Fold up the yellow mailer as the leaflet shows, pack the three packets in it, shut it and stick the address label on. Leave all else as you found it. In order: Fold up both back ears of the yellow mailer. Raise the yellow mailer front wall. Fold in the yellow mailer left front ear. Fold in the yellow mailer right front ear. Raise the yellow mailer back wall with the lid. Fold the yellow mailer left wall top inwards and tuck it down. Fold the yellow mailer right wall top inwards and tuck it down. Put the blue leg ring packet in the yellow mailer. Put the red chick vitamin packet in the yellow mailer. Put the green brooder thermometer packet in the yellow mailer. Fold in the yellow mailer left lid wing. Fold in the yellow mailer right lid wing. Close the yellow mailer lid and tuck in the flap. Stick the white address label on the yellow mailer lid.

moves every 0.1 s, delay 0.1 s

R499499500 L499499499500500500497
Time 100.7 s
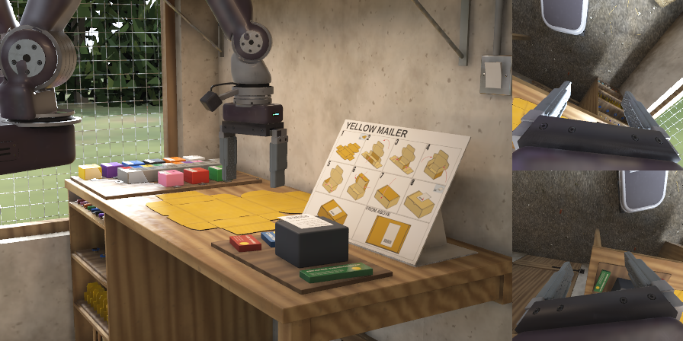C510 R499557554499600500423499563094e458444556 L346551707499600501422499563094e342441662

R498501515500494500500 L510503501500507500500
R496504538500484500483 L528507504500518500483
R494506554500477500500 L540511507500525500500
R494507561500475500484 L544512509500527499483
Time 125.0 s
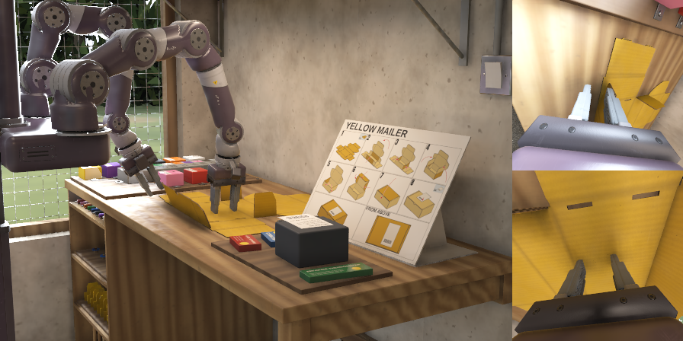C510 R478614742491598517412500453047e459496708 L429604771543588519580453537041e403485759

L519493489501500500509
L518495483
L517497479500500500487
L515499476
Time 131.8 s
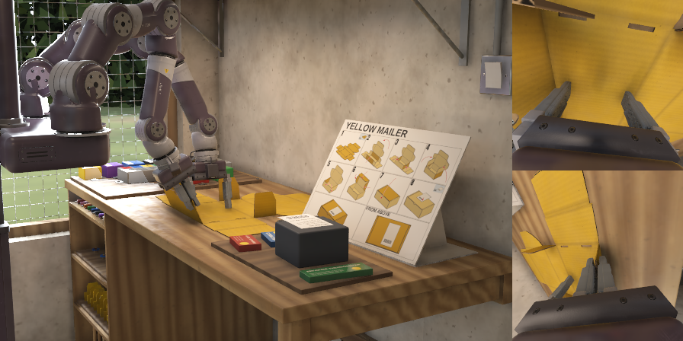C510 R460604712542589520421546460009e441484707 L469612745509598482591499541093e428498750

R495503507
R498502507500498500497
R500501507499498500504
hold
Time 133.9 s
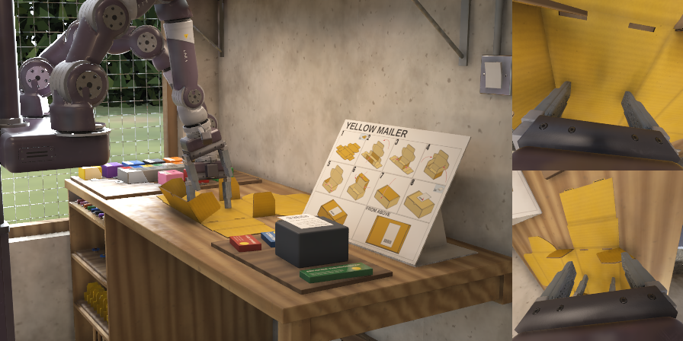C510 R475587710521597515414526456084e445465688 L469612745509598482592499540093e428498750

R541502530490501512500
R542505528491501511500
R543506526494500508500
R543509524497500504500
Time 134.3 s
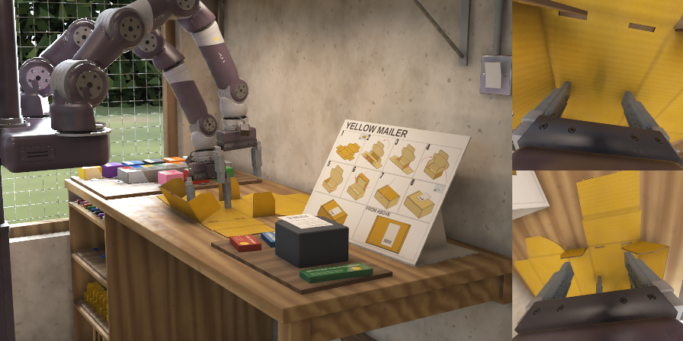C510 R489587720506600504411507455094e454473694 L469612745509598482592499540093e428498750

R537519520499500502500
R529531516500500501500
R517543510
R507546504500500500500
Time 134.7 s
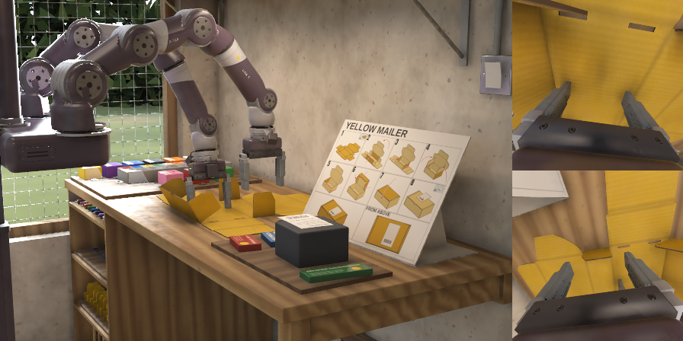C510 R505597729500600500411500455094e463490699 L469612745509598482592499540093e428498750

R501531501
R500512501
R500502501
hold
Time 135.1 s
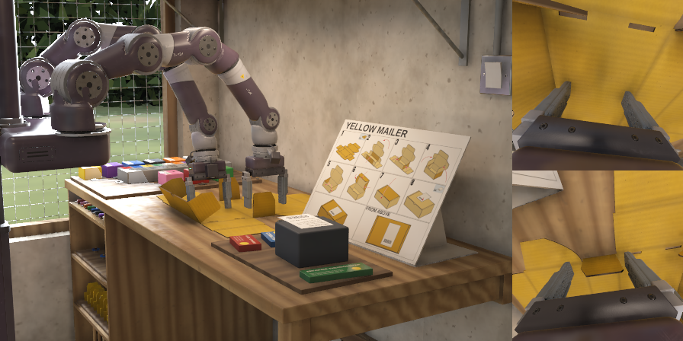C510 R506607729500600500411500455094e466501701 L469612745509598482592499540093e428498750

hold
hold
R501501500
R501501499
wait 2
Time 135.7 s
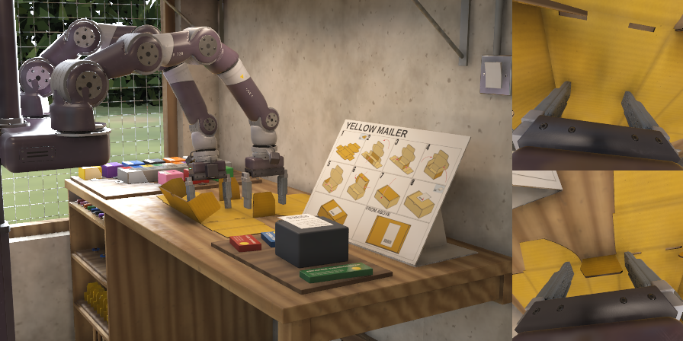C510 R506607729500600500411501455094e466501701 L469612745509598482592499540093e428498750

hold
R491500498500501501500
R483497495500502501500
R482490493499502502500
R486483494498500503500
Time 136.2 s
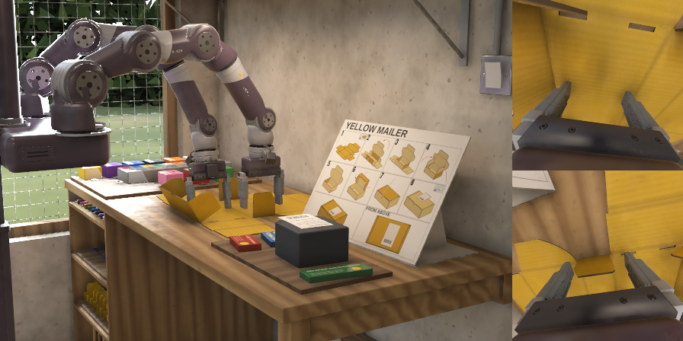C510 R502607728500600500410500456094e465498701 L469612745509598482592499540093e428498750

R485482492497500505500
R482484490497500506500
R479487489497500507500
R476490488496500508500
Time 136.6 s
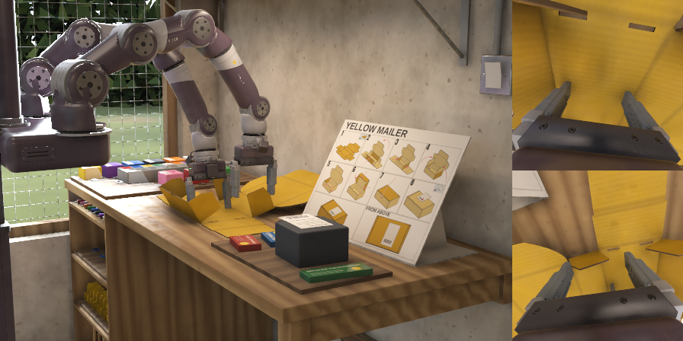C510 R497599726497600499410496457094e462489699 L469612745509598482592499540093e428498750

R475493487496500508500
R475496487496500507500
R475501487497500506500
R475505487497500505500
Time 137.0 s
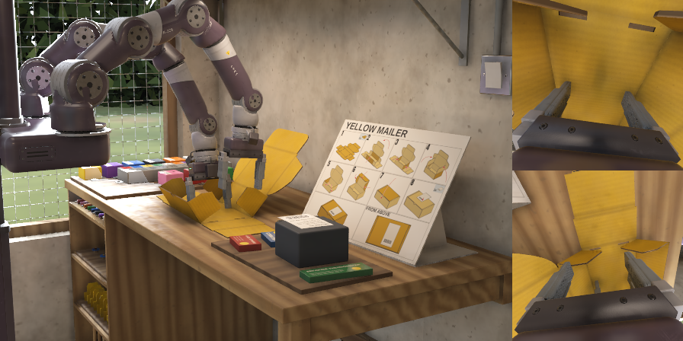C510 R488594721490599495411489457094e459483698 L469612745509598482592499540093e428498750

R475509487498500504500
R477511489499500503494
R485511493500500501500
R495509498501500499491
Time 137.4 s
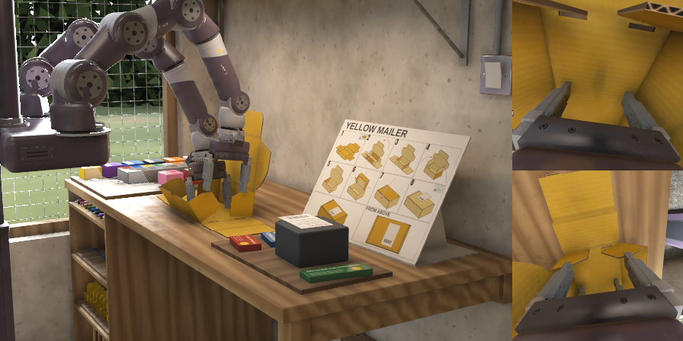C510 R479595717488599494411486457093e456480697 L469612745509598482592499540093e428498750

R500508500
R502509501500500500491
R502510502
R503510502500500500491
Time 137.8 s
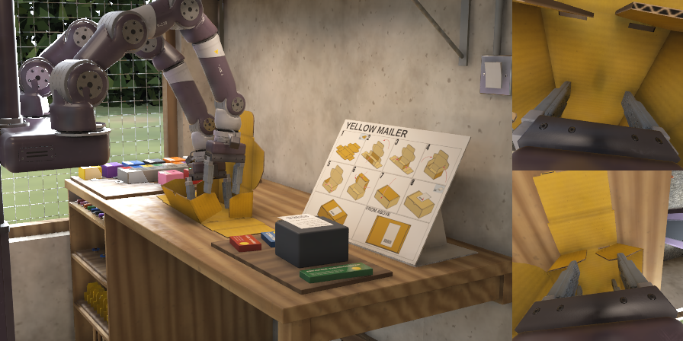C510 R478596717489599495411488457070e456479697 L469612745509598482592499540093e428498750

R503511502500500499500
R504510502501500498492
R504511503502500497500
R503511503502500497492
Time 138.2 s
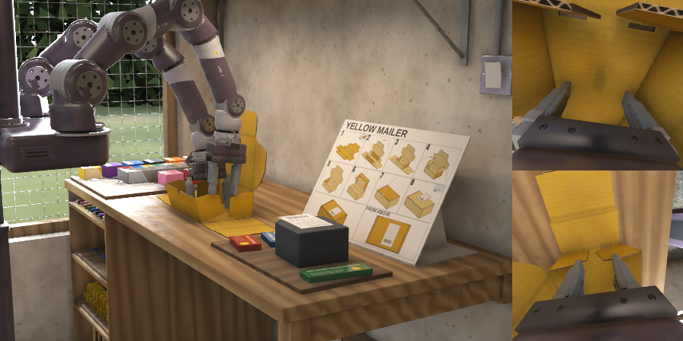C510 R478597717491599495410490457051e456480698 L469612745509598482592499540093e428498750

R503513503503500496500
R503512502503500495492
R503512501502500496500
R503510501
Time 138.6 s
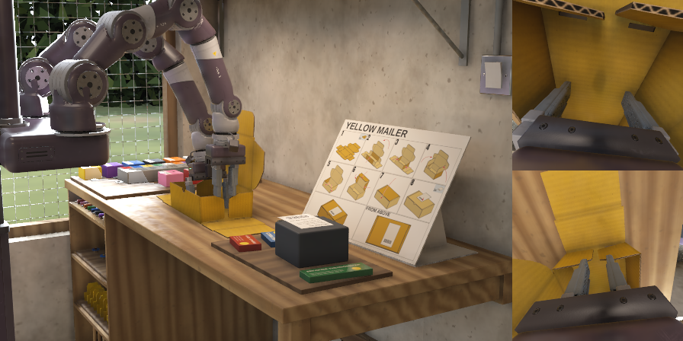C510 R480598718498600499410497457032e455480698 L469612745509598482592499540093e428498750

hold
hold
L497489502504498501496
L492464505506497501476
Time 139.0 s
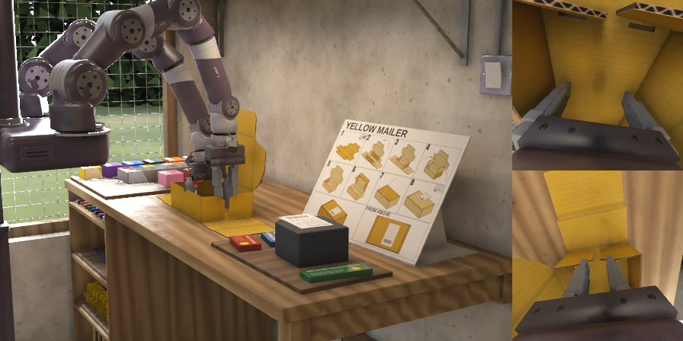C510 R480598719500600500410500457032e455480698 L469612745509598482592499540093e428499750

L489446511502492500500
L483447515496486501480
L483463519496483502500
L484480520499483502500
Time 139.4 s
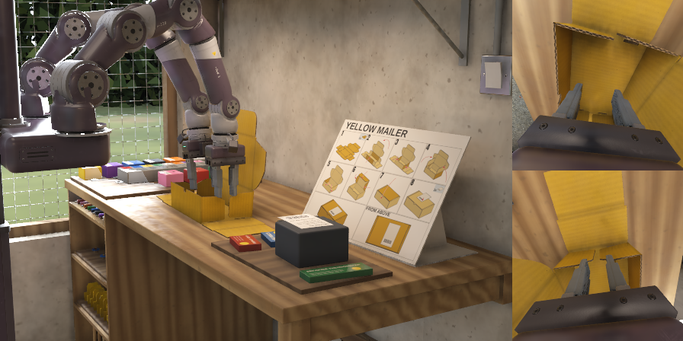C510 R480598719500600499410499457032e455479698 L464594749510598485587499550049e420482750

L484489520502482503500
L484491521502482503481
L485494522502482503500
L486497524502482503500
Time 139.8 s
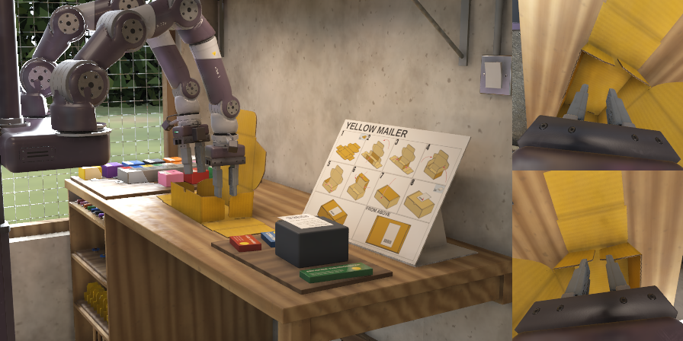C510 R480598719500600499410499457032e455479698 L457588757510599488571501570030e414474754

L486499525502482503500
L487499525502483503481
L488500525503483503500
L488502526503482503500
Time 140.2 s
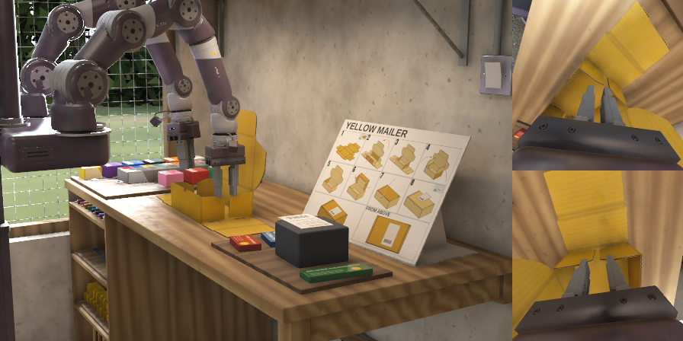C510 R480598719500600499410499457032e455479698 L451586767510599493551501586011e411472759

L489504526502483503500
L489504526502483503489
L490506526502483503500
L492509525503482502500
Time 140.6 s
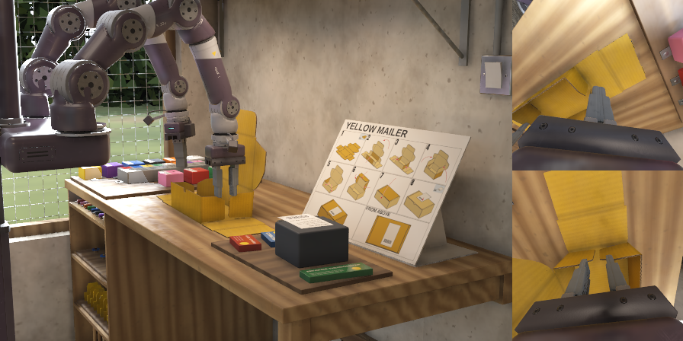C510 R480598719500600499410499457032e455479698 L446587778507600498528500596000e409472764

L493511525503482502500
L493511524502483503500
L494513524502483503500
L496515524503483502500
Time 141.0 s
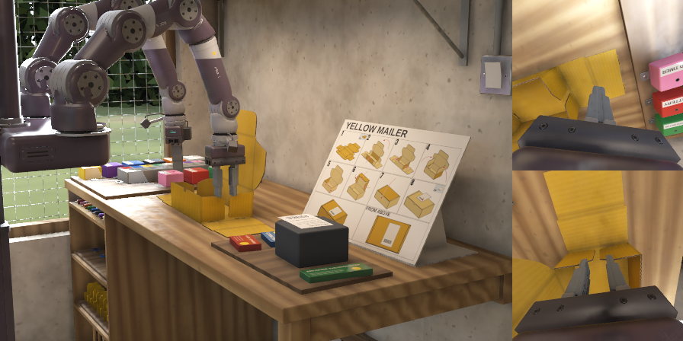C510 R480598719500600499410499457032e455479698 L442591789504600502502498600000e410476770

L496516523503483502500
L496518523502483503500
L496528528502483503500
L495536531502486502500
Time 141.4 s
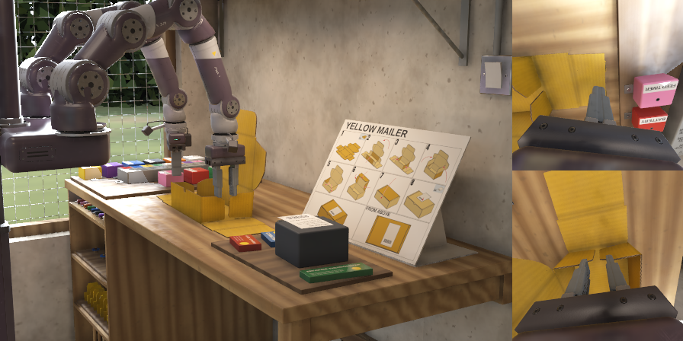C510 R480598719500600499410499457032e455479698 L440598799500600505477495597000e411482776

L496527521502492501500
L499511508501497500500
hold
hold
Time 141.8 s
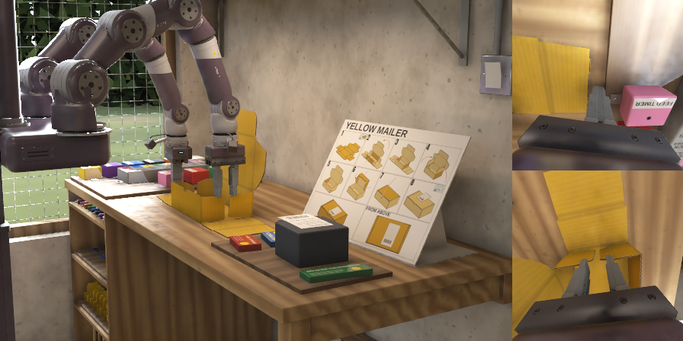C510 R480598719500600499410499457032e455479698 L438608808497600506464493593000e413492782

hold
L501500499
L502500499
L503501498
hold
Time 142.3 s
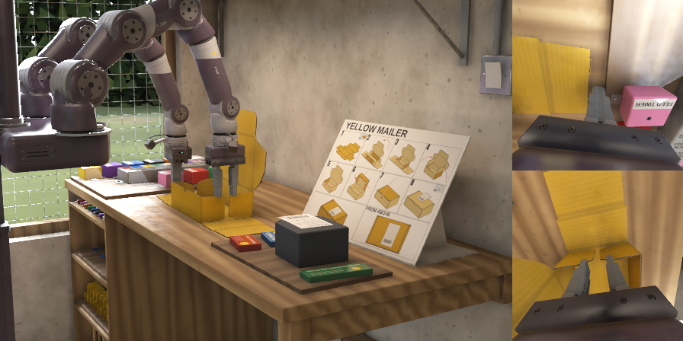C510 R480598719500600499410499457032e455479698 L438608807497600506464493593000e413492782

hold
hold
L500506500
L500513501
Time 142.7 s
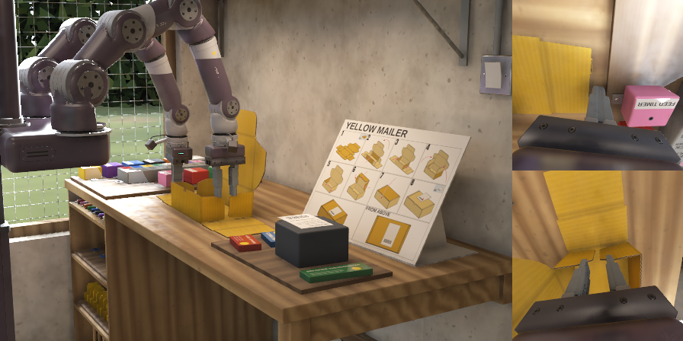C510 R480598719500600499410499457032e455479698 L439609807497600507464493593000e413492782

L500513501
L500509500
L501506500
L501506499
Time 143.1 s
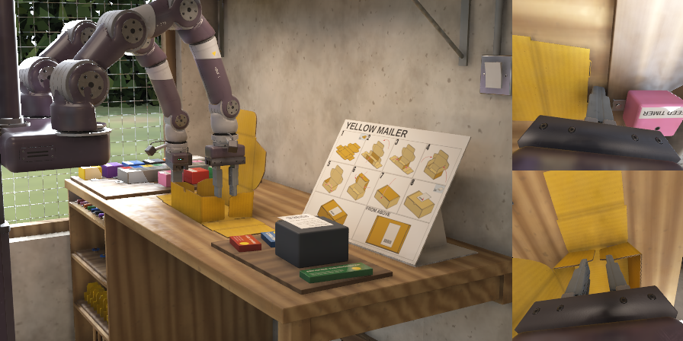C510 R480598719500600499410499457032e455479698 L439613808497600506464493593000e414496783

hold
hold
R500510499
R499509499
R498509498
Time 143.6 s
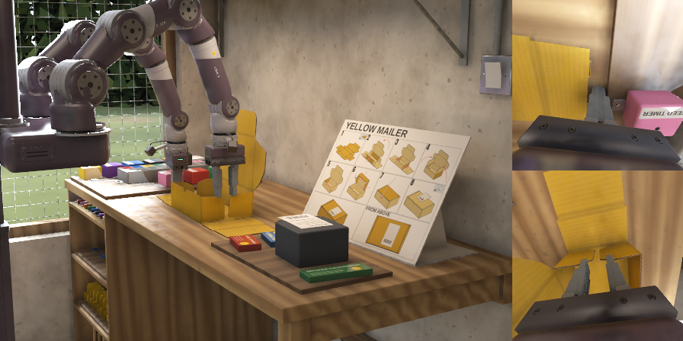C510 R480598719500600500410500457032e455479698 L439613808498600507464493593000e414496783

hold
R498510498
hold
hold
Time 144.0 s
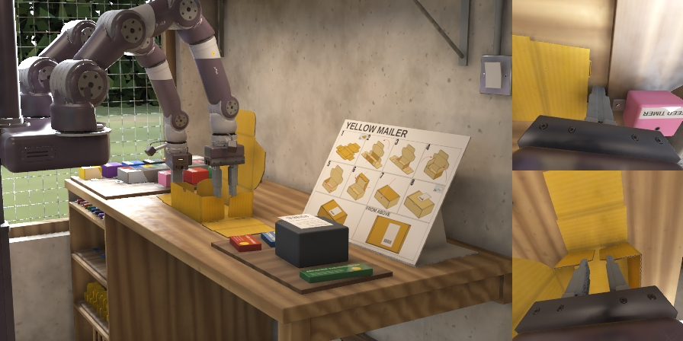C510 R480598719500600500410500457032e455479698 L439613808498600507464493593000e414496783

R498513498 L501505497
R498515498 L502504494
R498515498 L502504491
L502503489
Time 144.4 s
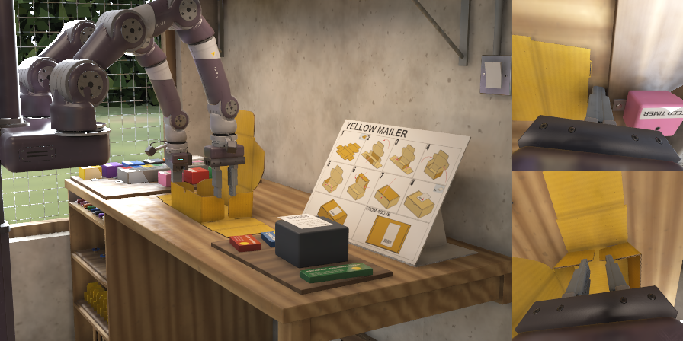C510 R480598719500600500410500457031e455479698 L439613807498600507464493593000e414496783

R499515497
hold
hold
L502503494
L502503493
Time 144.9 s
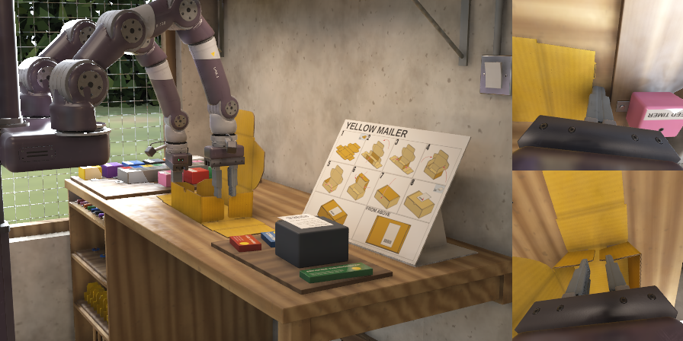C510 R480599719500600500410500457031e455480698 L439613806498600507464492593000e415496781

hold
hold
L501503496
L500502497
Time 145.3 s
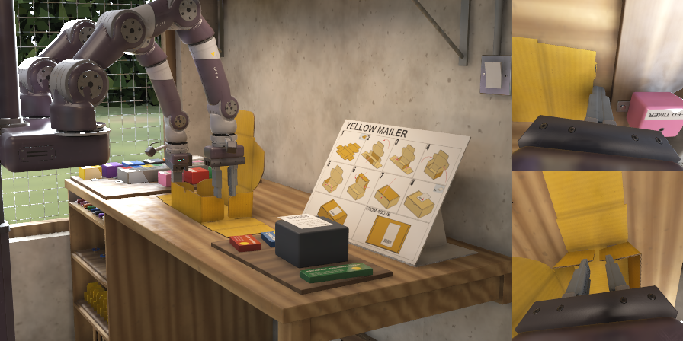C510 R480599719500600500410500457031e455480698 L439613805498600508464492593000e415496781

L500500498500501499500
L500496497501501497500
L500494497503501494500
L501493497504501491500
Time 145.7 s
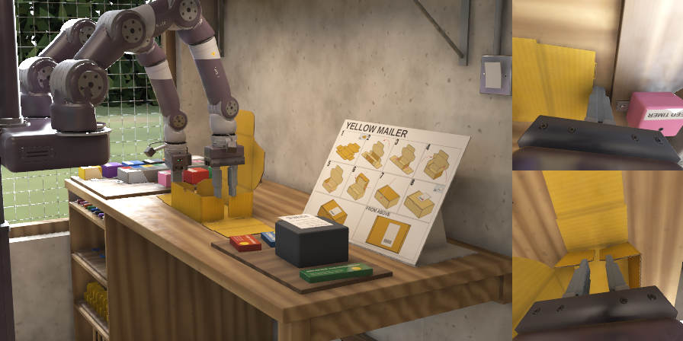C510 R480599719500600500410500457031e455480698 L439613805500600508464492593000e414495781

L502493497503501489500
L503492496503501488500
L503492496505500488500
L503491496507499489500
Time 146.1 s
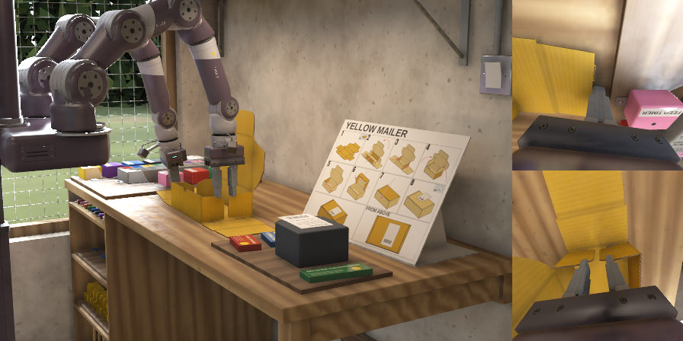C510 R480599719500600500410500457031e455480698 L439610805515598513464493593000e411490781

Re506511503 L503489494506495489500e488494488
L503487492503492489500
L504485491500490491500
L505483490498489493500
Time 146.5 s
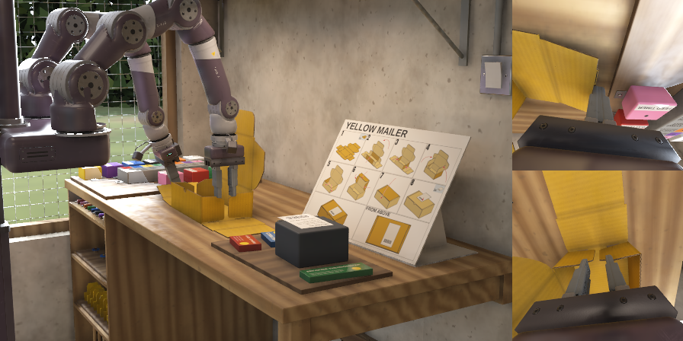C510 R480598719500600500410500457031e455480698 L440605804530593522457492590000e406487777

L506482489498493496500
L507482488498499498500
L505489491
L503496495
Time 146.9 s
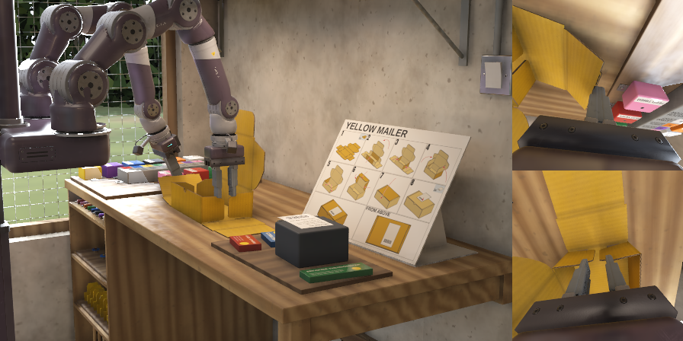C510 R480599719500600500410500457031e455480698 L441598800534591524448498585000e404481773

L502500498500500500500
hold
hold
R498514497 L505488492501500499500
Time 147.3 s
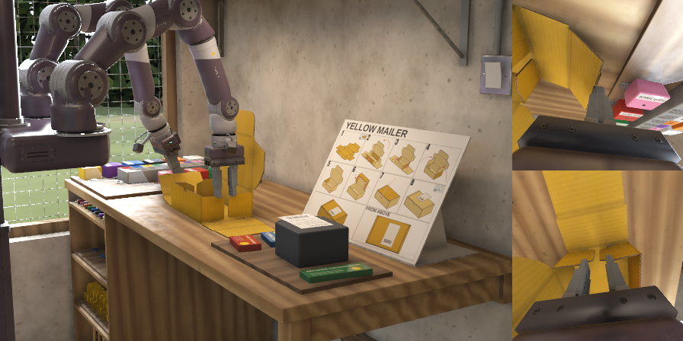C510 R480598719500600500410500457031e455480698 L441597800535591523448498586000e404480772

L509477485502501497500
R498513497 L513474480502502496500
L516477479501503496500
R499512497 L519480477500504496500
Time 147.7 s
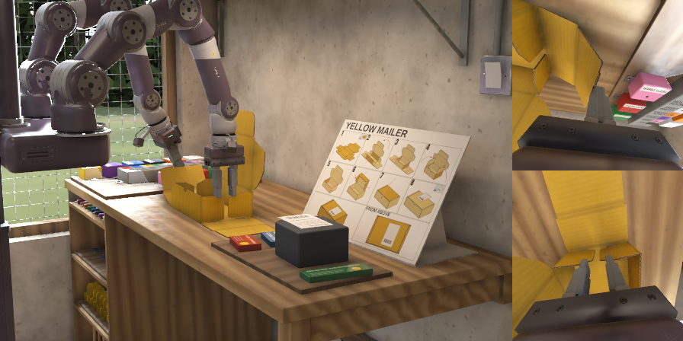C510 R480598719500600500410500457031e455479698 L444590795538589525449498586000e402475767

L521482476499504495510
L521485475499504495508
L521488475498504495514
L521491477497503495500
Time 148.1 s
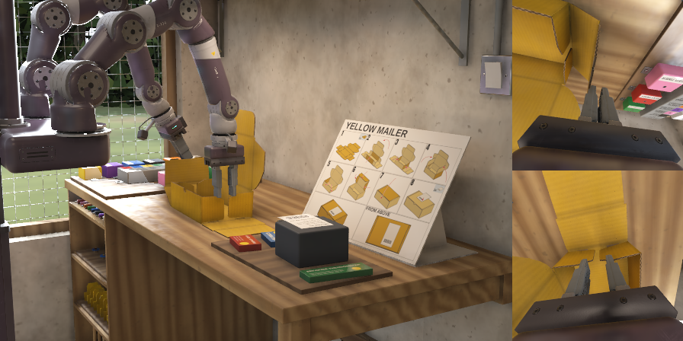C510 R480598719500600500410500457031e455479698 L450583787544587523453501588009e401470760

L519494481496502496531
L515498485496501497500
L512502489497500497519
L510506491498500498500
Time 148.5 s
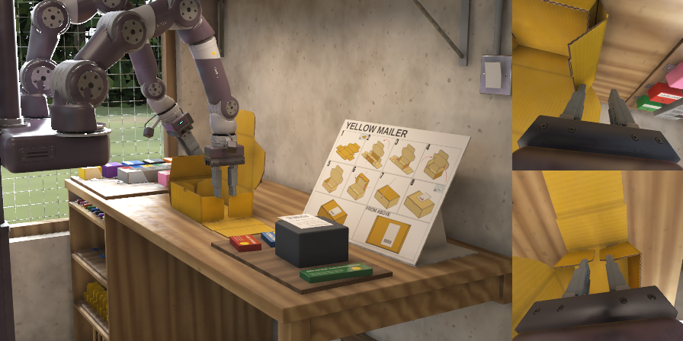C510 R480598719500600500410500457032e455479698 L458579778550585517457508590042e402469757

L508508492498500499519
L506511493498500500500
L505513494498500501514
L505520493498500502500
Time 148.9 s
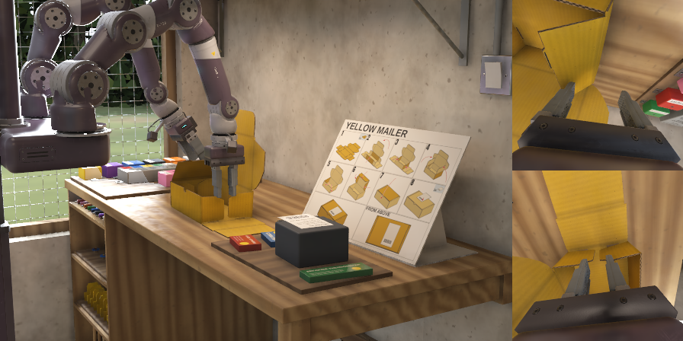C510 R480598719500600500410500457032e455479698 L461582775552584514457511590080e405471756

L505524492499500502487
L505526491
L505522490501500501468
L505516489
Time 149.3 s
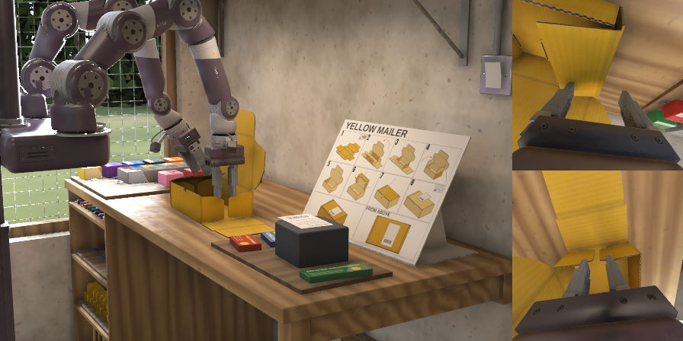C510 R480598719500600500410500457032e455479698 L463591771550586513457512589081e410478756

L505512489502500502483
L503516493505500503500
L500524498507501504492
L498529502507501504500
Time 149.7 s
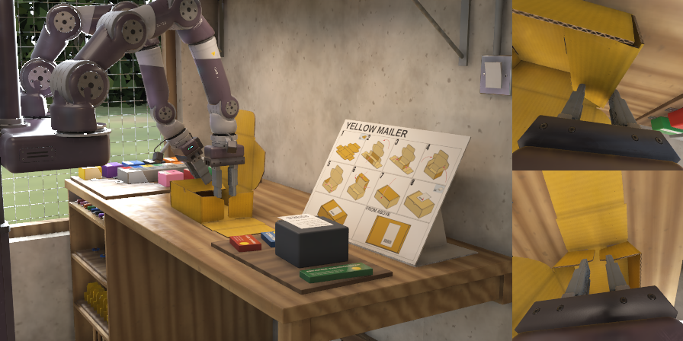C510 R480598719500600500410500457032e455479698 L464597768549586516456509589045e415483753

L497530503505500504500
L497519503503500502500
L498507503501500501488
L499500503
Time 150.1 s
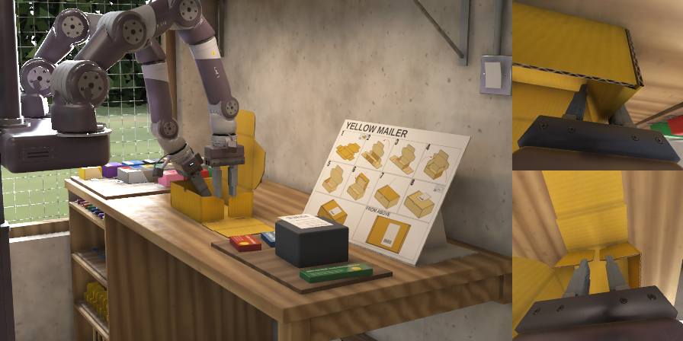C510 R480598719500600500410500457032e455479698 L463607769545587522456500590038e420492752

L499499504501500500490
L498499505501500500490
L498499506502500501490
L499498505502499501490
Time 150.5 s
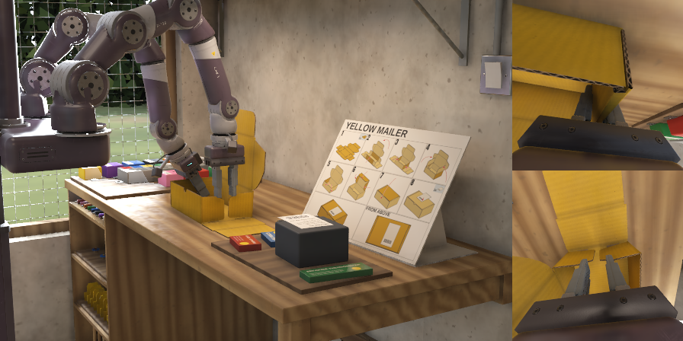C510 R480598719500600500410500457032e455479698 L463607769546586520457502590020e419491753

L499498503502499501492
L500499502501500501493
L500499502500500500493
L500499502500500500494
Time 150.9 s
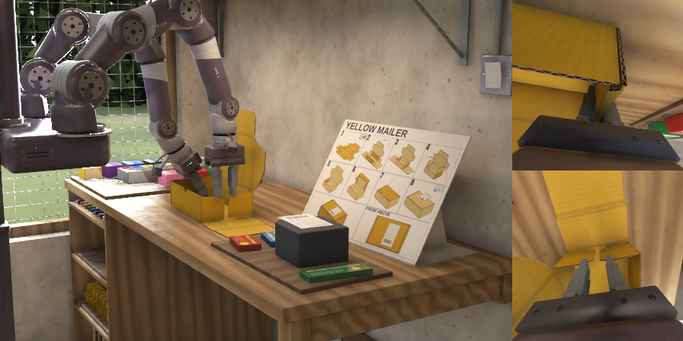C510 R480598719500600500410500457031e455479698 L462607770545586522456500590013e419491753

L500499502500500500494
hold
hold
hold
L500503502500500500508
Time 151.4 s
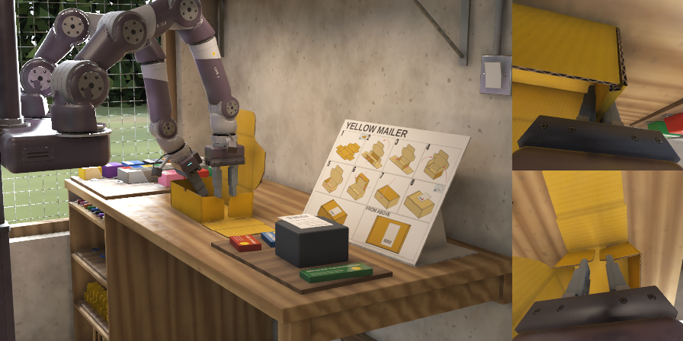C510 R480598719500600500410500457031e455479698 L462607770545586522456500590013e419491753

L500507502
L499509501
L499513501
L499516502500500500508
